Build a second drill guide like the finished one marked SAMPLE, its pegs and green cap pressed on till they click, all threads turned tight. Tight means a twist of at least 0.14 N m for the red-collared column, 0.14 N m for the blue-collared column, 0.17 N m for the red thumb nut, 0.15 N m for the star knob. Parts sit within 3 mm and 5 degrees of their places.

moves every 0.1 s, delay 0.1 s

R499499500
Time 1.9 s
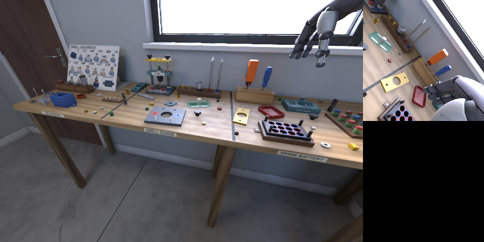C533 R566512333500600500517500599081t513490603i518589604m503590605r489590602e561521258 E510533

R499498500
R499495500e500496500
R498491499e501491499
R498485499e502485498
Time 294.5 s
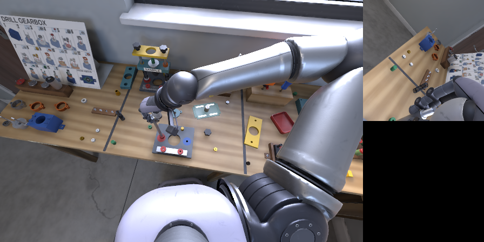C563 R474605306499600500404499527003t513531604i521545605m506548605r492536547e569539299 E494563

Rt500508497i499497499
R497498498t500507498
Rt500506498i499498499m500495498
Rt501508498i499497499m500494497
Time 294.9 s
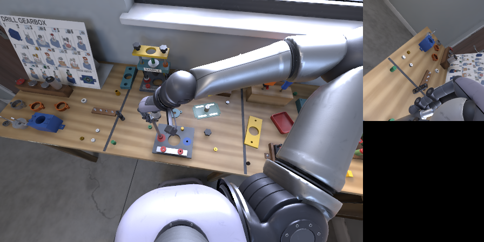C563 R474604306500600500404499527003t513530604i521545606m505548605r492536547e568538299 E494563

Rt501509497i499496499
Rt501510497m500493497
Rt500509497m500494497
R502499500t500507498i499497499m500495498
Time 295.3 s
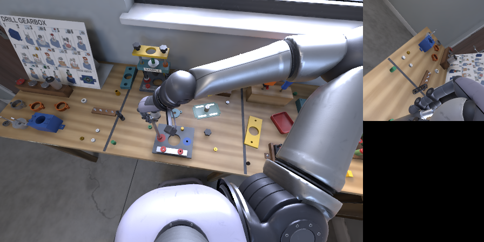C563 R474604306499600500404499527003t513530604i521545606m505548605r492536547e568538299 E494563

R504499501t500505499i499498499m500496498
Rt500504499i499499499r500500501
Rt500503499m500497498r500499502
R501500499m500497499r500499503
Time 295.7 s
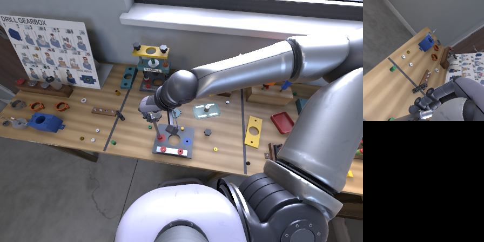C563 R475604306499600500404499527004t513530605i521545606m505548605r492536548e569539298 E494563

Rr500499503
Rt500507498i499497499m500495498
R499499499t501512496i499495498m500493496r500501500
Rr500501498
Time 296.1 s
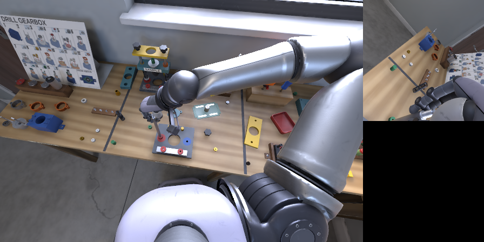C563 R475604306499600500404499527004t513529605i520545605m505548606r492535551e569539298 E494563

R500499499
R500499498t501512496m499493497r500500498
Rt501514495i498494498m499492496r500501498
Rt501515495m499491496
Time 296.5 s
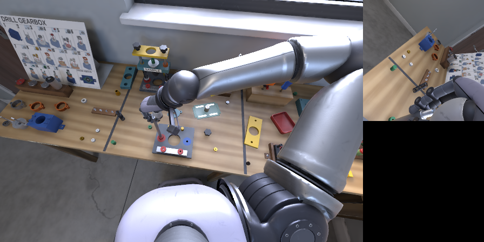C563 R475604306499600500404499527003t513530604i521545605m505548605r492535549e570539298 E494563

R500499499t501514495
Rt501513495
Rt500510496i498495498m501493496
Rt500508497i499496498m501494497r500500499
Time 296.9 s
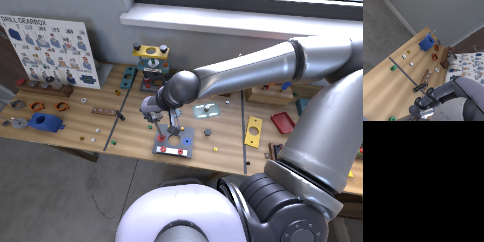C563 R475604306499600500404499527002t513531604i521545605m504548605r492536547e570539298 E494563

Rt499506498i499497499m501495498
R498499499t500508497m500494497
R497499498t500512496i498496499m499492496
Rt500511496
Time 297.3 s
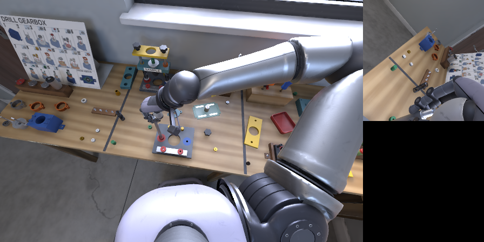C563 R475604306499600500404499527003t513530604i521545605m506548606r492536547e570539298 E494563

hold
R498499499t501510497m500493497
hold
Rt501509497
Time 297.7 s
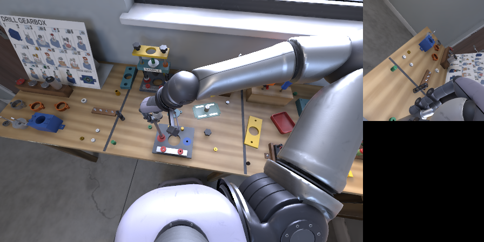C563 R475604305499600500404499527003t512531604i520545606m505548605r492536547e569539298 E494563

Rm500494497
Rt500506498i500497499m500495497
R497500500t500505498i500498499r500499501
R496501501t500505499m500495498r500499502
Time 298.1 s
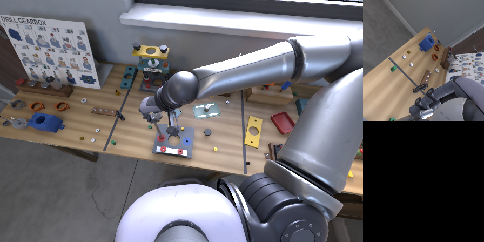C563 R475604306499600500404499527003t513531604i520545606m505548605r492536547e569539298 E494563

R496502501t500507498m500494497
R497502500t501512497i498496499m500492497
R498502500t501514495i498495498m500491496
R499502500t501512495m500492496r500501499
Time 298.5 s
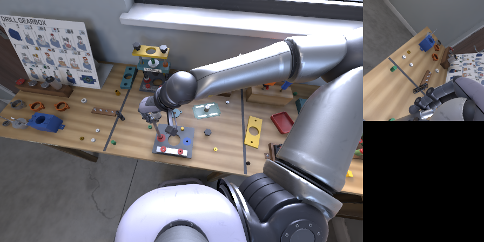C563 R474604306499600500404499527003t513530604i520545605m505548605r492535548e568539299 E494563

Rt500509497i499496499m500494497
Rt500506498i500498499
Rt500508498i499497499
Rt500509497
Rm499493497
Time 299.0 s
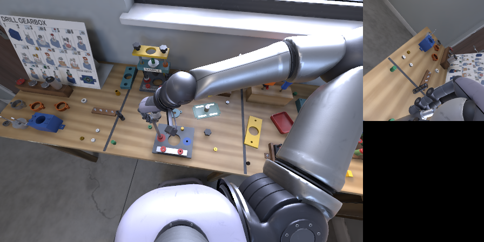C563 R474605306499600501404499527003t513530604i520544605m505548605r492536547e568539299 E494563

Rm499494497
hold
R499499499t501511497i499496499m500492497
R500496499t501512496i499495498m500492496
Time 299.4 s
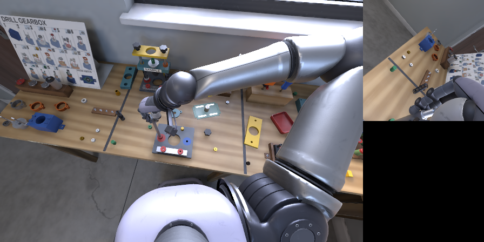C563 R474605306499600501404499527003t512531604i520545605m504548605r492536547e568539299 E494563

Rt501513496m500491496
R501497500t501510496i499496498m500493496
Rt500507497i499498499m500494497
Rt500505499i499499500m500495498
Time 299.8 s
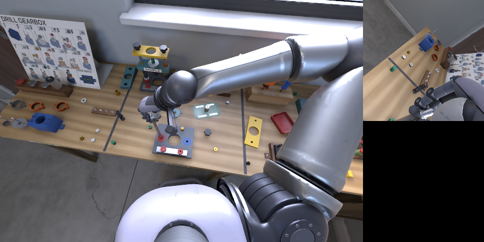C563 R474604306499600500404499527003t512531604i521544605m505548605r492536547e568538298 E494563

Rt500507498m500494497r500499500
Rt501512496i499495498m500492496
Rt501513496
Rt500509497i499496499m500494497
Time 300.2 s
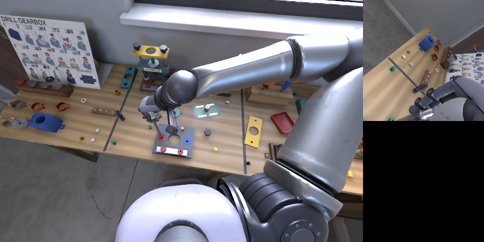C563 R474604306499600500404499527003t512531604i520544605m505548605r492536547e569538298 E494563

Rt500507498i499498500r500501500
R499499497t500505499i499499500m500495498
R500499495t500504499r500500501
Rt500503499m500496498r500499502
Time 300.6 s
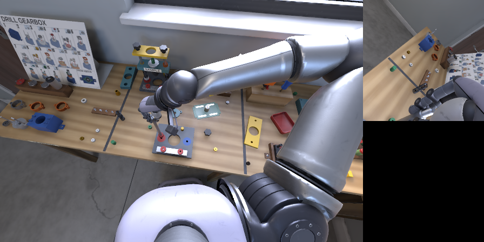C563 R474604306499600500404499527004t512530605i520545606m505548605r492536547e569538298 E494563

Rm500497498r500499503
R499499498t500503499i500499499m501497499r500499503
Rt500503499
Rt500502499m500498499r500499502
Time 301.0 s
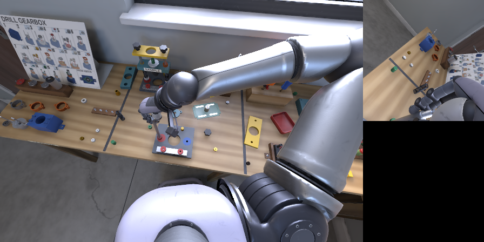C563 R474604305499600500404499527004t512529605i520545606m505548606r492535551e569538298 E494563

hold
Rt500506499i499498500m500496498
Rt501511497i499496499m500494497r500500499
R499499498t502516495i498493498m500491496r500500498
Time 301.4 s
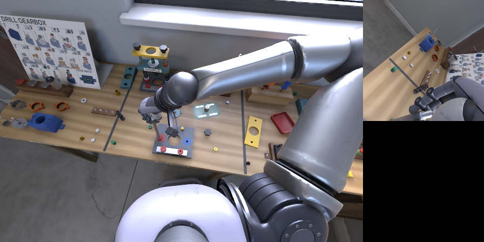C563 R474604305499600500404499527004t512530605i521545606m505548605r492534552e569538298 E494563

Rt501513495i498494497m499492496
Rt501509497i498496498m499494497r500500498
Rt500507498i499497499m500495498r500500498
Rt500505498i499498499m500496498r500501498
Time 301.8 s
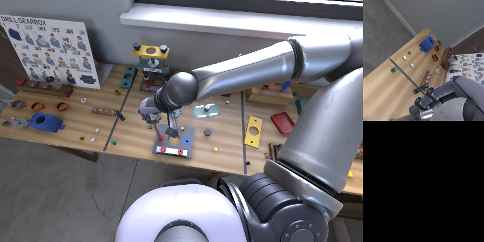C563 R474604305499600500404499527003t513531604i520545605m505548605r492534550e569538298 E494563

hold
Rt500504498i499498499r500501500
Rt500506498i499497499m500495498r500500501
R499500500t501511497i499495499m500493497
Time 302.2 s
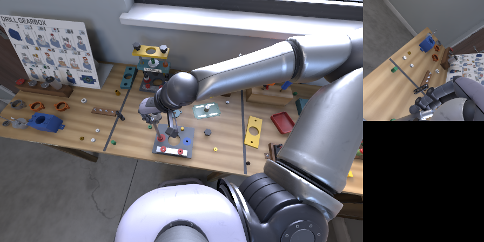C563 R474604304499600500404499527004t512530604i520545605m505548605r492535548e569538298 E494563

R498501500t502517494i498492497m500491495
R498502500r500501499
R499503500t501514495i498493497m500491496
Rt501512496i499495498m500493497r500501498
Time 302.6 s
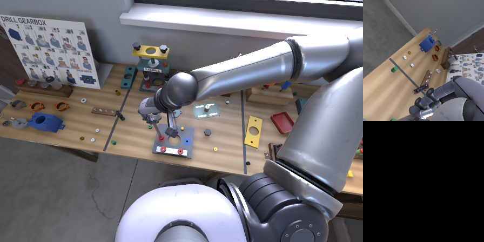C563 R474604305499600500404499527003t513531604i520544605m505548605r492536549e568538298 E494563

R499502500t501511497i499496499
R499502499t501510497i499497499
Rt501508497m499494497
Rt500506498i499498499m499495498
Rt500505498i499499499r500500501
R500502500t500506499r500499502
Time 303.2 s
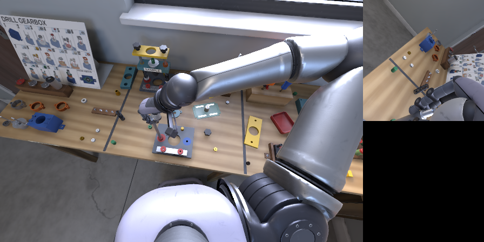C563 R474604305499600501404499527003t512530604i520545605m505548605r492536547e568538299 E494563

Rt501510497i499496499m500493497r500499501
Rt502516495i498493498m500491496
R499499499t502516494m500490495r500501499
R499497500t501513495i499495498m499492496
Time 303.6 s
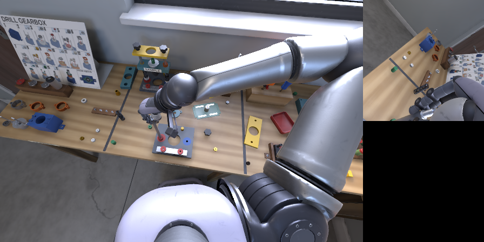C563 R474604305499600501404499527003t512531604i520544606m505548605r492535548e568538299 E494563

R499496502t501509497i499497499m499493497
R499497504t501507498i500498499m499494497
Rt500505499m500495498
Rt500504499i500499499m500496498r500499501
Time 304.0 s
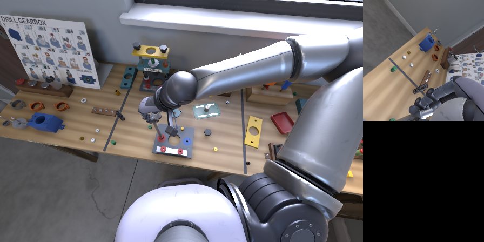C563 R474604306500600500404499527003t513530604i521545606m505548605r492536548e568538298 E494563

Rt500504499i499499500m500497499r500499502
Rt500503499r500499503
Rr500499503
Rm500497499
